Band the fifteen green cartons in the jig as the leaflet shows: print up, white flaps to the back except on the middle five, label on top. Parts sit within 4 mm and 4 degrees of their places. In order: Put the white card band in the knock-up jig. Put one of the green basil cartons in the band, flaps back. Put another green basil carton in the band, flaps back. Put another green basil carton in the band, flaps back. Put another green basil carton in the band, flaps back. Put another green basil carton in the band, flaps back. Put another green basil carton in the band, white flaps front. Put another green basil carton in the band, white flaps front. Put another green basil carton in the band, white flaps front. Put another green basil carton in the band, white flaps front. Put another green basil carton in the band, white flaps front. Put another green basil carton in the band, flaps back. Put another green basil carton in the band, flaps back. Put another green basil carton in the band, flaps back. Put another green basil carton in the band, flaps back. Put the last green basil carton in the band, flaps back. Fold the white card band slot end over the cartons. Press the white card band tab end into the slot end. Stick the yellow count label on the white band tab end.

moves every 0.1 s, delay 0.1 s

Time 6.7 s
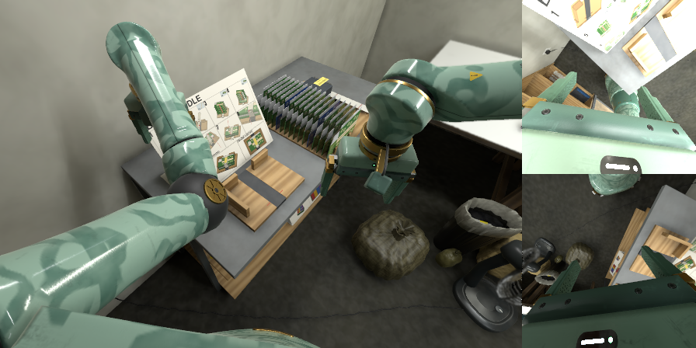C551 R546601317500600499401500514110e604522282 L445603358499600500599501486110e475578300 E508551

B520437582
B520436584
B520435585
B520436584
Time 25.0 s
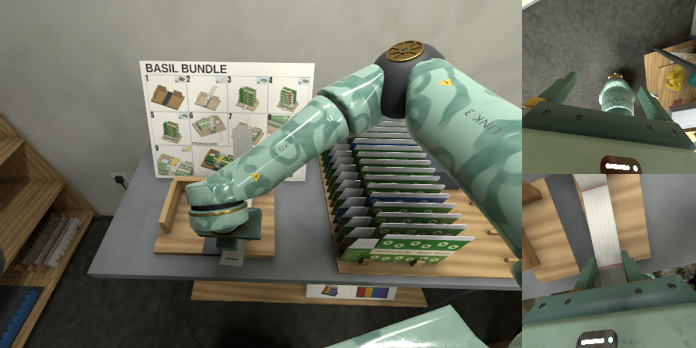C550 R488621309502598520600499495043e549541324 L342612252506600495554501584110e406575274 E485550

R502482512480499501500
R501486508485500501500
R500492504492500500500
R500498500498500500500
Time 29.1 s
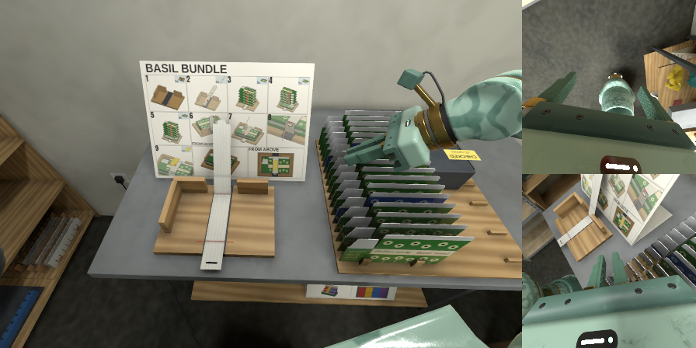C550 R548586329432570523539507592013e634544263 L342612252506600495554501584110e406575274 E485550

R550504462503484504500
R547506457503486503500
R546507455502487503500
R546509455502487502500
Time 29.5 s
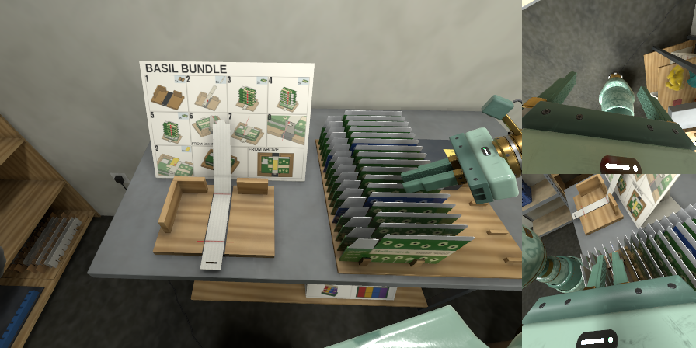C550 R567588314425565515522503598013e635552243 L342612252506600495554501584110e406575274 E485550

R548512459502487502500e493499464
R546515466501489502500e495495476
R538518479499493501500e498494488
R526516490499496500500
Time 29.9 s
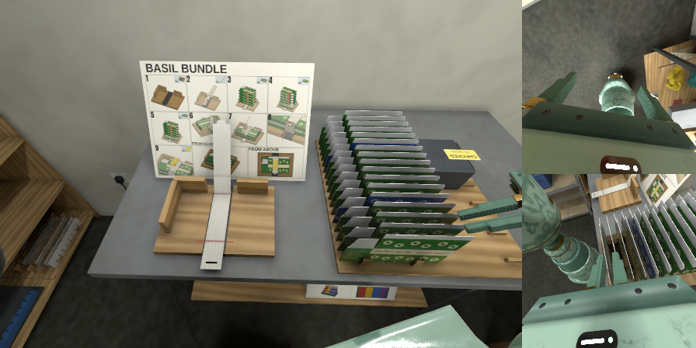C550 R586593299421561506506499600013e632552225 L342611252506600495554501584110e406575275 E485550

R513509496
hold
hold
R500509499
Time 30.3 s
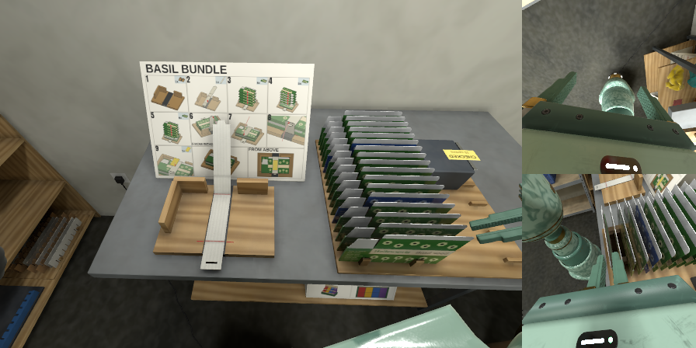C550 R591597297421561503504500600013e632552224 L342612252506600495554501584110e406575274 E485550

R500519499499499499500
R501524500
R501524501
R500517500
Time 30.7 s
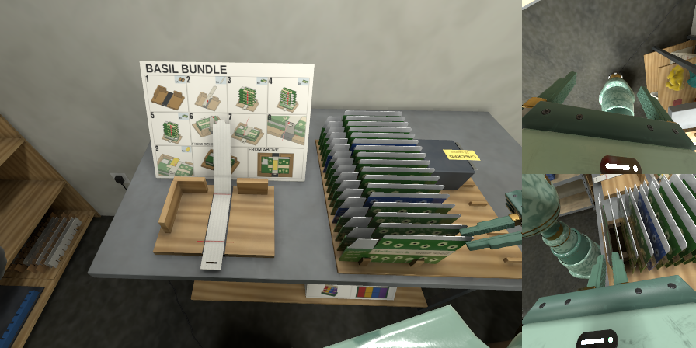C550 R591605297421562502503500600013e633552226 L342612252506600495554501584110e406575274 E485550

R500510500500500499487e499506501
R500505499e499505500
hold
hold
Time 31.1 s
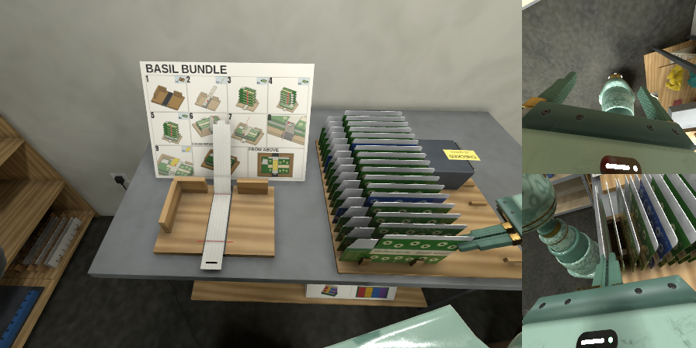C550 R591609297422562502503500600002e633554227 L342612252506600495554501584110e406575274 E485550

R500498500
R498485500
R494469500
R489454500e499494492
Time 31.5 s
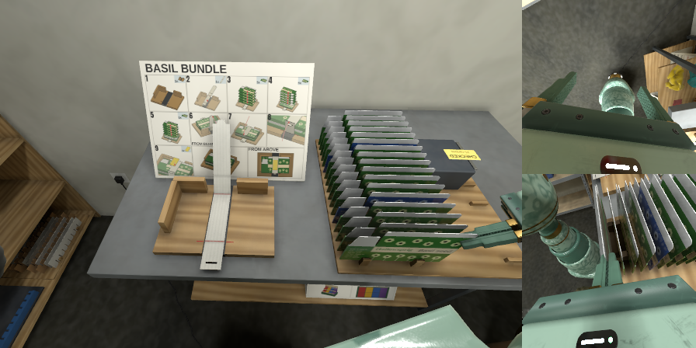C550 R591604297422563502503501600002e632553226 L342611252506600495554501584110e406575274 E485550

R484445500e499497493
R478444500499500501500
R471449502497501500500
R461460508491505497500
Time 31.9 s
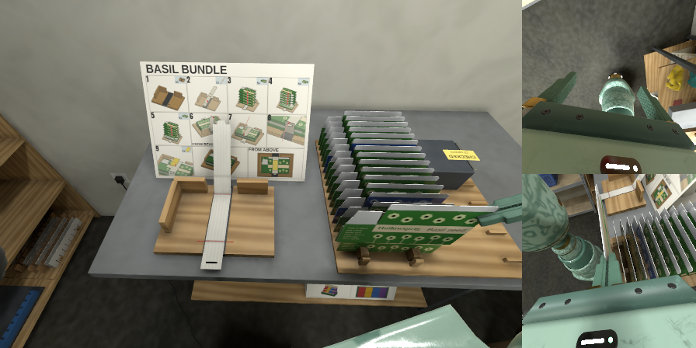C550 R583582298423563502504501600002e632551225 L342612252506600495554501584110e406575274 E485550

R452473513484508494500e510494541
R447486517479511491500e508489561
R446495520476513489500
R445499520474514488500
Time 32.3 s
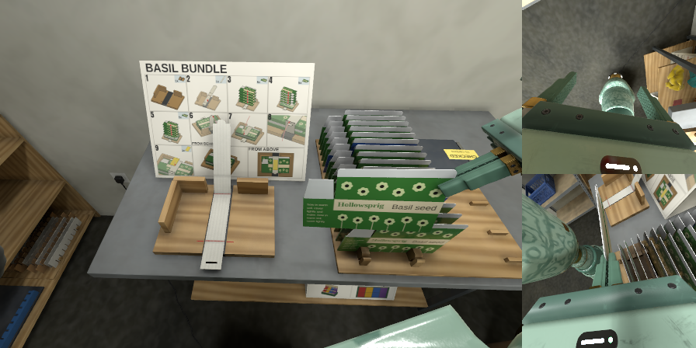C550 R562572304431572493518526595002e636547242 L342611252506600495554501584110e406575274 E485550

R445501519474515487500
R444501520474515487500
R444501520474515488500
R444501519474515488500e453481572
